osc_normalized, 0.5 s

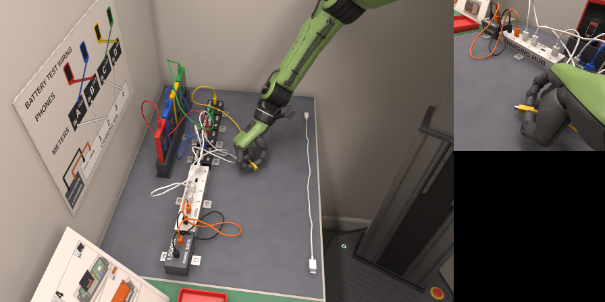R 207 -489 10, 26 34 -90, 78 -63 -1, 0, tips 18 34 107, 22 52 109, 6 44 64, -10 42 57. Base. Camera 838 -174 824, -58 -37 -73, -54 84 0

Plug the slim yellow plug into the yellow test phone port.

[-0.360, 0.131, 0.018, 0.003, -0.009, 0.274, 1.00, -0.001, -0.011, 0.006, -0.005, 0.004, 0.006, 0.000, 0.005, 0.006, 0.000, 0.006, 0.001, 0.000, 0.000, 0.000]
